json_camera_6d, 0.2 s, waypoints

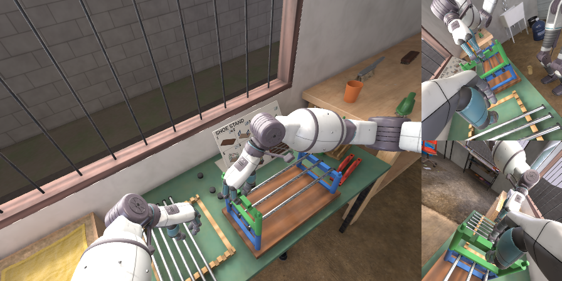R 100 188 745, 10 74 67, -86 40 -31, 12, tips 21 41 153, 33 73 155, 8 74 155. L -78 306 732, 13 73 67, -80 48 -37, 17, tips 21 -39 153, 34 -77 155, 9 -77 154. Base. Camera 918, -13 -73 -67
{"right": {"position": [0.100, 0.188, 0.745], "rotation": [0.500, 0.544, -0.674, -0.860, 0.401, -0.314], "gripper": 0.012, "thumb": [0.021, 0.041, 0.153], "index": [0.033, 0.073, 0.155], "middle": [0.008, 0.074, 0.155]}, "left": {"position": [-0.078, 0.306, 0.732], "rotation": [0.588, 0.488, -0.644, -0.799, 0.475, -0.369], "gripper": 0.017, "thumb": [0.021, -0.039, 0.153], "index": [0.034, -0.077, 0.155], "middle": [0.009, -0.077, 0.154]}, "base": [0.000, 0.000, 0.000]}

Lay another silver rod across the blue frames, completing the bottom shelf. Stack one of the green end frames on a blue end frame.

{"right": {"position": [0.100, 0.188, 0.745], "rotation": [0.500, 0.544, -0.673, -0.860, 0.402, -0.314], "gripper": 0.000, "thumb": [0.023, 0.053, 0.149], "index": [0.032, 0.065, 0.152], "middle": [0.008, 0.068, 0.152]}, "left": {"position": [-0.078, 0.306, 0.732], "rotation": [0.588, 0.489, -0.644, -0.799, 0.475, -0.369], "gripper": 0.017, "thumb": [0.021, -0.040, 0.153], "index": [0.034, -0.077, 0.154], "middle": [0.009, -0.077, 0.154]}, "base": [0.000, 0.000, 0.000]}
